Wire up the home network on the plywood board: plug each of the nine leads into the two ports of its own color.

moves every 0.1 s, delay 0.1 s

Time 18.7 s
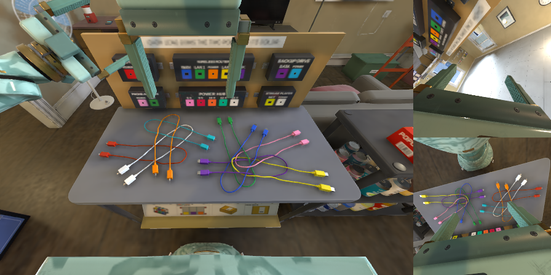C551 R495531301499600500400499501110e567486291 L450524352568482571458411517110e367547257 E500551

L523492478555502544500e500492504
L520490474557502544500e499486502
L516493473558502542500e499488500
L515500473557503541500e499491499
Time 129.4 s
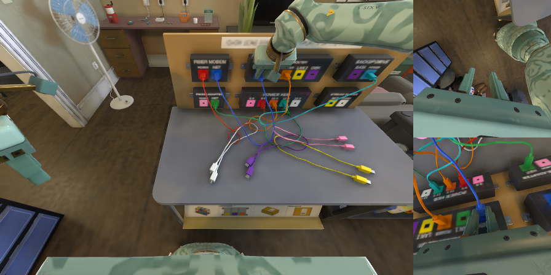C551 R552566382500584555400499502016e599513297 L422562282487598483580500441034e367518254 E500551

R501500517
R501501514504500500500
hold
hold
R501501506502500500500
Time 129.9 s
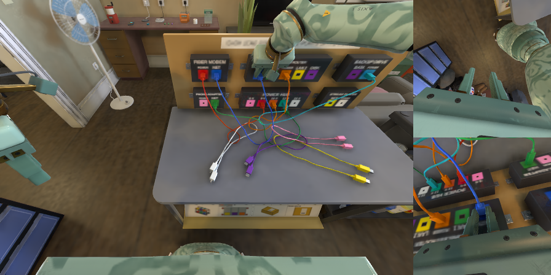C551 R552566384501583556400500501017e597514299 L422562282487598483580500441034e367518255 E500551

R501500499500500500500
R500500498
R500500499500500500500
hold
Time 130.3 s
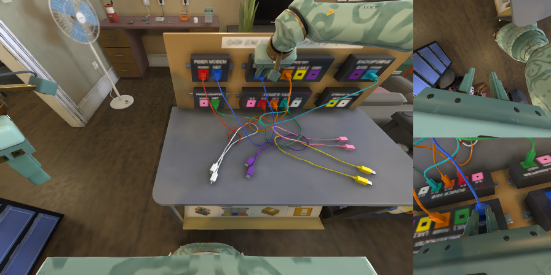C551 R552566382501583556400500501016e599513296 L422562281487598483580500441034e367518253 E500551

R499500499
R500500499500500500518
hold
hold
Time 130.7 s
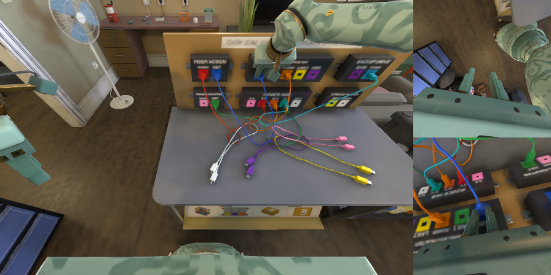C551 R552566382501583556400500501030e599513296 L422562281487598483580500441034e367518253 E500551

R500500499
hold
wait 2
R501495488
R503491476
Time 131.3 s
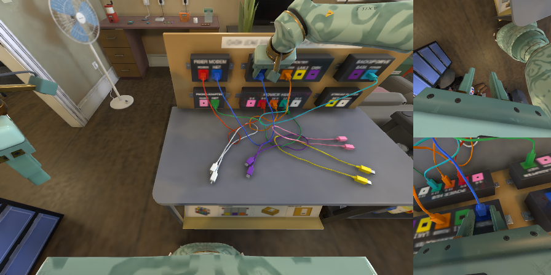C551 R552566382501583556400500501034e599513296 L422562281487598483580500441034e367518253 E500551

R510489464499501500500
R519491456498504501500
R529496455496511502500
R537501458493519502500
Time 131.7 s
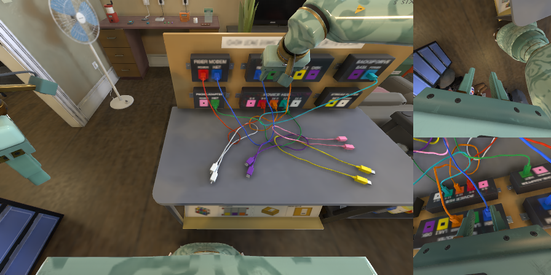C551 R557562368502583555400499504034e608509288 L422562281487598483580500441034e368518253 E500551

R541506463492524501500
R544510468492527501500
R545513474493528500500
R546516477494529499500
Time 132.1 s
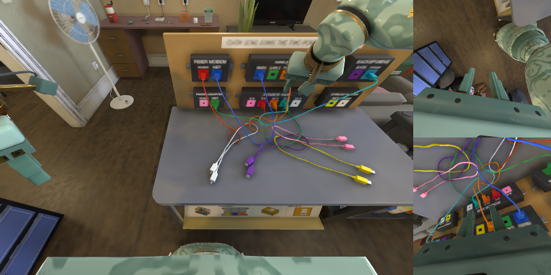C551 R574564352515588544407498536034e618509279 L422562281487598483580500441034e367518253 E500551

R547518480495529498500
R547519482497529496500
R548521484498529495500e506504494
R548522486500529494500
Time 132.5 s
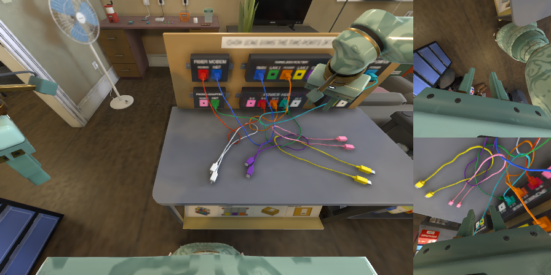C551 R594572343533590527430504572034e622511274 L422562281487598483580500441034e367518253 E500551

R548522488501528493500
R547524489502528492500
R546525490503527490500
R546527491505526489500
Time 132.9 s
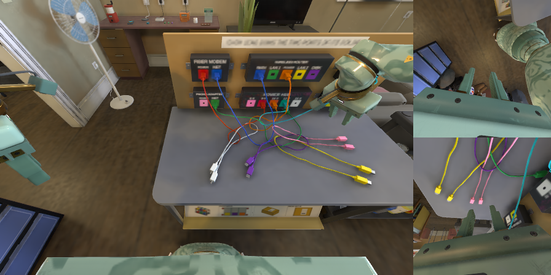C551 R614582338549587511466507594034e624514273 L422562281487598483580500441034e367518253 E500551

R546529493506525489500
R545532493506522489500
R537531495504515491500
R529528497503508495500
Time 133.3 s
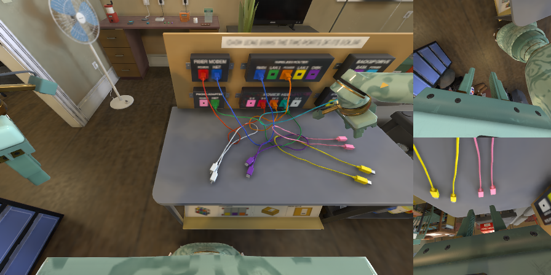C551 R634595335563578496504502600034e624522276 L422562281487598483580500441034e367518253 E500551

R518521498502503498500
R509515498
R503509499
R501504500
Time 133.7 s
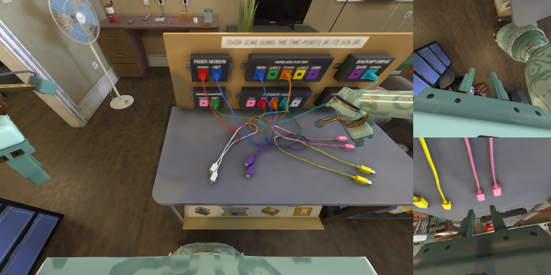C551 R643605333566575493512499599034e624528277 L422562281487598483580500441034e367518253 E500551

hold
hold
R502508501500503500500
R503517501500506500500
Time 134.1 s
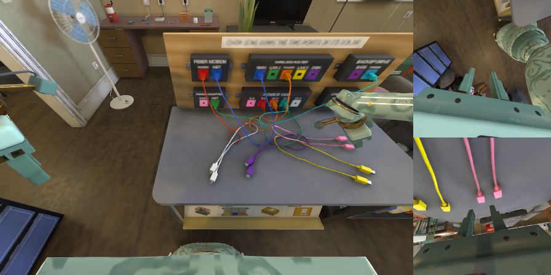C551 R643606334566575493511499599034e624528277 L422562281487598483580500441034e367518253 E500551

R502521501
R501517500500501500500
R500510499
R500504500500500500500
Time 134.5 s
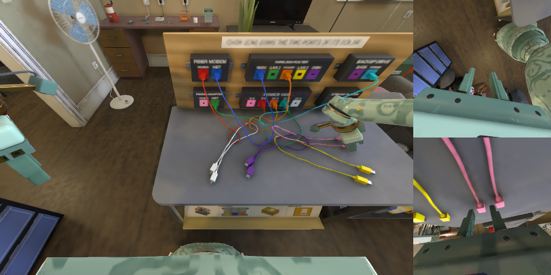C551 R644614334566575489517500599034e622533281 L422562281487598483580500441034e367518253 E500551

hold
hold
hold
R500499499500500500466
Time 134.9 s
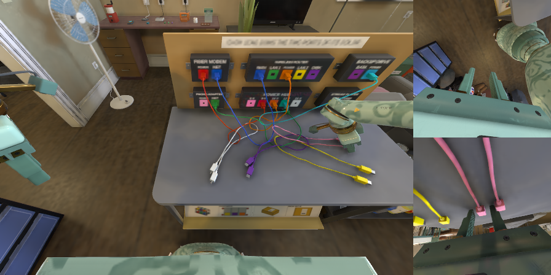C551 R644615334566575489517500599034e622534281 L422562281487598483580500441034e367518253 E500551

hold
hold
hold
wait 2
R491492500
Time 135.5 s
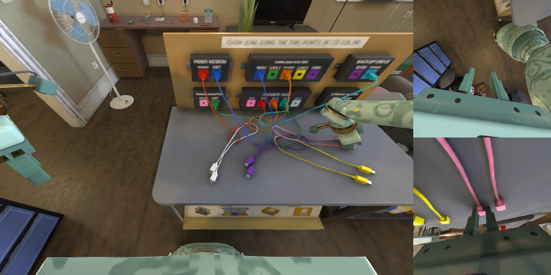C551 R644615334566575489517500599016e622534281 L422562281487598483580500441034e367518253 E500551

R481483500
R474470501499497502500
R471461501498494504500
R467457502498487507500
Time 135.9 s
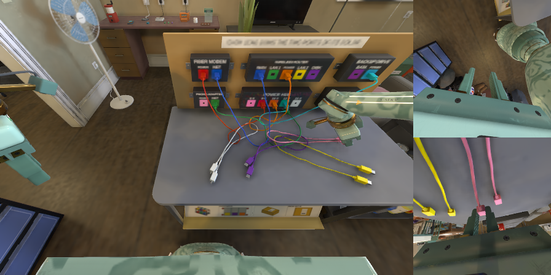C551 R635605335565576491514501599016e622529281 L422562281487598483580500441034e367518253 E500551

R464458503497481509500
R459463505496477510500
R455471507497476510500
R450479509498475509500
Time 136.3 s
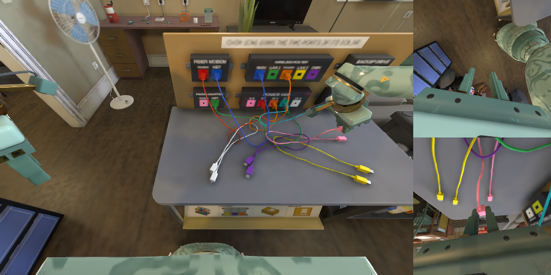C551 R619589337555583505484504599016e623518276 L422562281487598483580500441034e367518254 E500551

R448485509499474508500
R447490509500473506500
R446493510502473505500
R445496510502473505500
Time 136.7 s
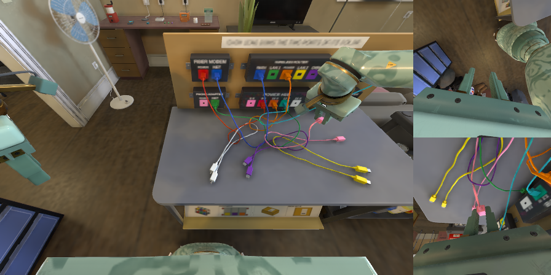C551 R593583341539588526443501582016e621514278 L422562281487598483580500441034e367518254 E500551

R445498510503473504500
R446500511505474502500
R447501513506474500500
R446504514507473499500
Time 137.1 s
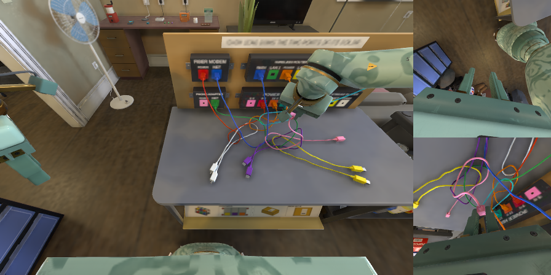C551 R573582346526587542419496558016e617513282 L422562281487598483580500441034e367518254 E500551

R447506515508474498500
R448509518509474497500
R453513522510475497500
R467522531509479497500
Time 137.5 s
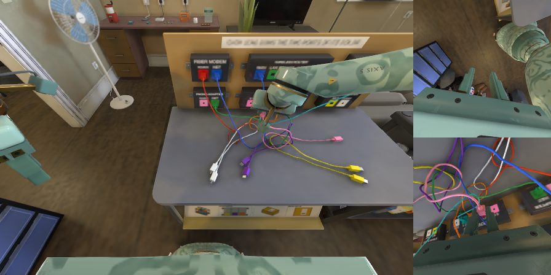C551 R550585353510581558403496522016e607515291 L422562281487598483580500441034e368518253 E500551

R483529537508483496500
R504527533506490498500
R518521526
R520513516501499500500
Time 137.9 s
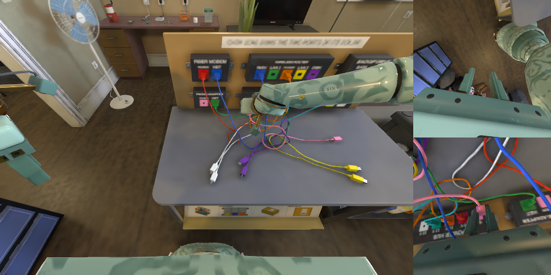C551 R546596367501575567400499502016e602523297 L422562281487598483580500441034e368518253 E500551

R515508509
R509504505
R505502502
hold
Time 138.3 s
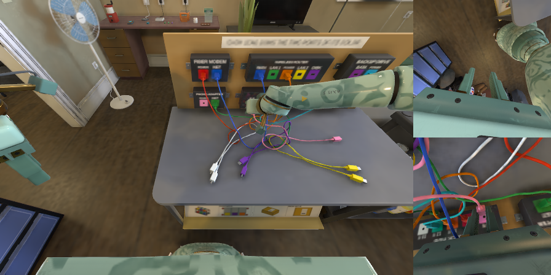C551 R552599371501574567400500501016e605527296 L422562281487598483580500441034e367518253 E500551

R501500500
hold
hold
hold
R501499508
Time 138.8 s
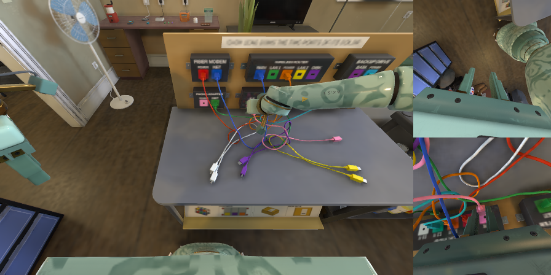C551 R552600371501574567400500501016e605527296 L422562281487598483580500441034e367518253 E500551

R501500517500499500500
R501500519
R501499516
R500499515
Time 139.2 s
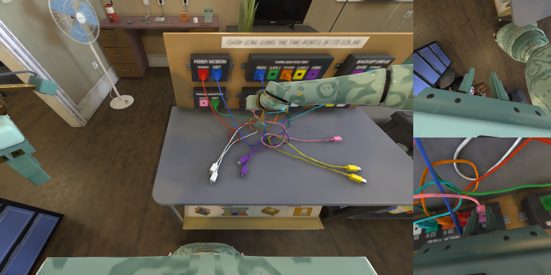C551 R552600378500574567400500501016e602528298 L422562281487598483580500441034e367518253 E500551

R500500515501500500500
R501500517503500500500
R501501519504500500500
R501500517
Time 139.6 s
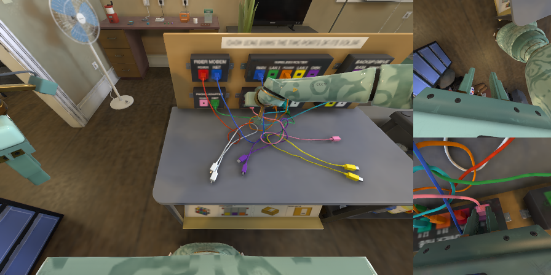C551 R552600383500574568400499500017e600530300 L422562282487598483580500441034e368518254 E500551

hold
hold
R502500505500500499500
R501500499499500499500
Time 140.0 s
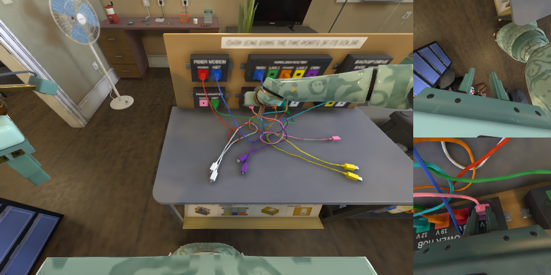C551 R552600384500573568400499501016e599530301 L422562282487598483580500441034e367518254 E500551

R501500498499500500500
hold
hold
hold
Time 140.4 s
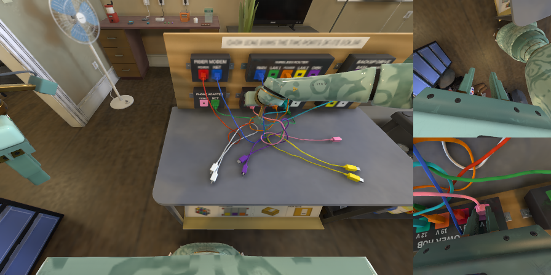C551 R552600383500574568400500501016e600529299 L422562281487598483580500441034e367518253 E500551

hold
hold
R500500499499500500518
hold
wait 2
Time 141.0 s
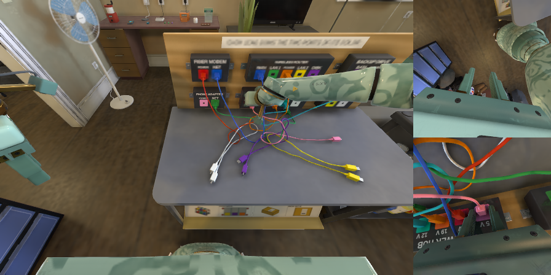C551 R552600383500574567400500501034e600529299 L422562281487598483580500441034e367518253 E500551

hold
hold
R502496489
R505493476
R514490466499501500500
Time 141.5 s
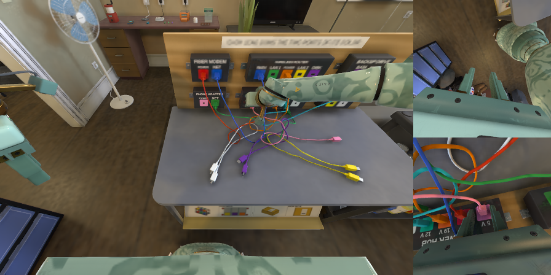C551 R553599379500574567400500501034e601529298 L422562281487598483580500441034e368518253 E500551

R524489462498504501500
R533490463495512503500
R539492467491521504500
R541495473490525503500
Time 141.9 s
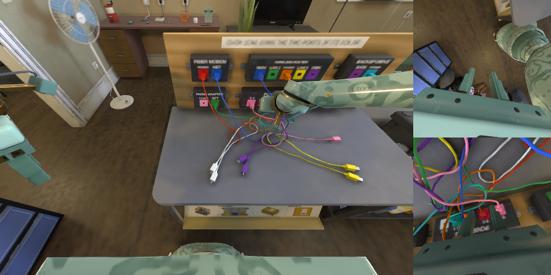C551 R566594363508579561402496518034e614523288 L422562281487598483580500441034e367518254 E500551

R543496477490528503500
R545498480492529502500
R547500482493530501500
R552506481494531499500
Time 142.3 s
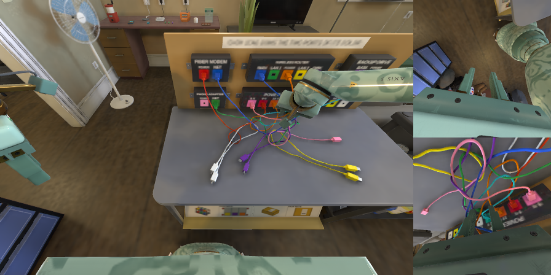C551 R581591356524584548414496550028e619521283 L422562281488598483580500441034e368518253 E500551

R559511479494533498500
R567516477496534498500
R504502498501498501505 B500500500
B500500499
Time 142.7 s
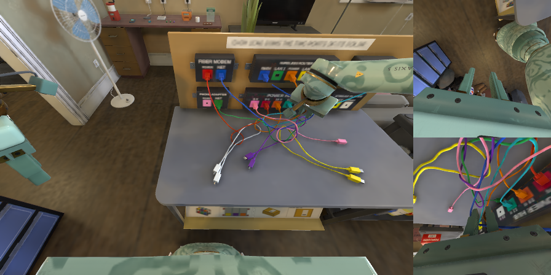C551 R593587354541584536434500575016e621518282 L423563281488598483580499441034e370518252 E500551

R504512495500490504500 B500500500
hold
hold
R512507494
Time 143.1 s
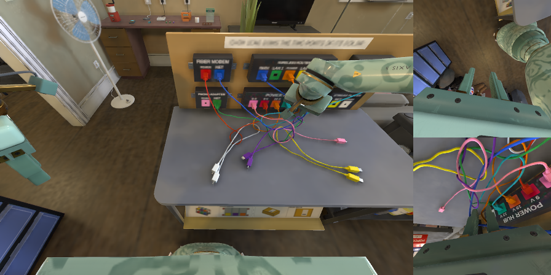C551 R588587355535584541425499566017e618518284 L422563281488598483580500441034e369518253 E500551

R511508494
R511507495
R511507495499503501500
R510507495
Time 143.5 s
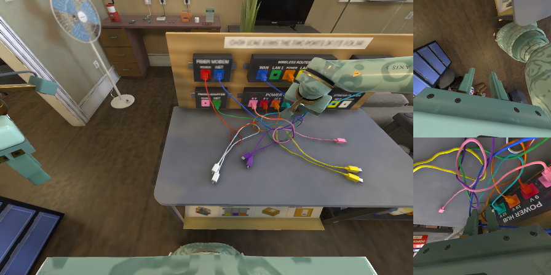C551 R587587355534584541425498567018e618518284 L422563281488598483580500441034e369518253 E500551

R509507495
R509506496
R509506496
R508506496
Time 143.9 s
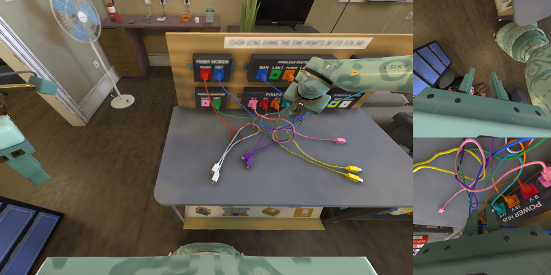C551 R587587356535584541426498567019e617518284 L422563281488598483580500441034e368518253 E500551

R507505496
R504505496
R499504497
R492502496
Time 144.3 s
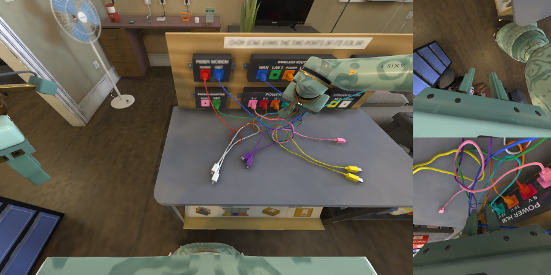C551 R585588356535585540426498567020e616518285 L422562281488598483580500441034e368518253 E500551

R484499496
R478495494
R475491492
R474488490
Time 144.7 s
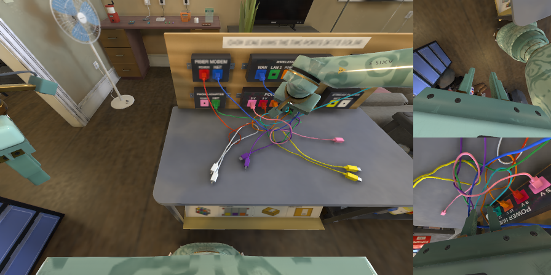C551 R577586354535585539427498568023e611516288 L422562281487598483580500441034e367518253 E500551

R476487489
R481489489
R485491489
R489492492
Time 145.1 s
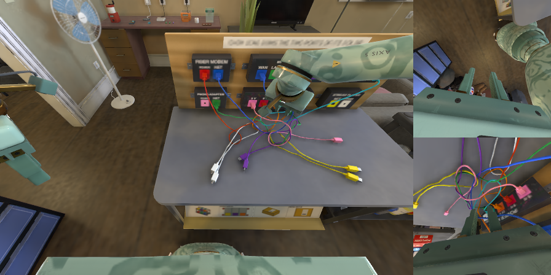C551 R568581349535585540427498568023e607512290 L422562281487598483580500441034e368518253 E500551

R493495494
R497498497
R499499499
R500499499
